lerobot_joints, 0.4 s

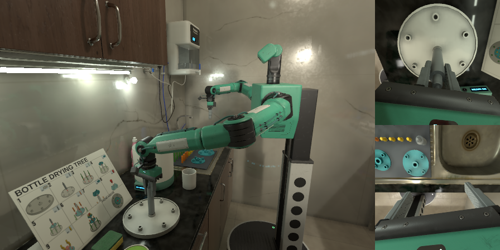R joints 124 77 -121 126 -82 88 -133, 437 -378 291, 0 0 -100, 0 -100 0, 110. L joints 81 59 -95 71 90 -77 79, 648 530 128, 0 0 -100, 92 -39 0, 27. Torso joints 760. Base. Camera 356 1268 609, 16 -96 -23, -99 -16 -2
{"right_j1.pos": 124.2, "right_j2.pos": 76.7, "right_j3.pos": -120.8, "right_j4.pos": 125.9, "right_j5.pos": -82.5, "right_j6.pos": 87.8, "right_j7.pos": -133.1, "right_grip.pos": 100, "left_j1.pos": 81.0, "left_j2.pos": 59.5, "left_j3.pos": -94.6, "left_j4.pos": 71.0, "left_j5.pos": 89.9, "left_j6.pos": -76.7, "left_j7.pos": 78.6, "left_grip.pos": 24, "t1.pos": 759.5, "forward.pos": 0.0, "left.pos": 0.0, "turn_left.pos": 0.0}

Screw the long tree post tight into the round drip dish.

{"right_j1.pos": 124.3, "right_j2.pos": 76.7, "right_j3.pos": -120.7, "right_j4.pos": 126.0, "right_j5.pos": -82.4, "right_j6.pos": 87.9, "right_j7.pos": -133.0, "right_grip.pos": 100, "left_j1.pos": 81.7, "left_j2.pos": 59.7, "left_j3.pos": -95.9, "left_j4.pos": 71.4, "left_j5.pos": 90.4, "left_j6.pos": -75.9, "left_j7.pos": 30.4, "left_grip.pos": 0, "t1.pos": 758.6, "forward.pos": 0.0, "left.pos": 0.0, "turn_left.pos": 0.0}
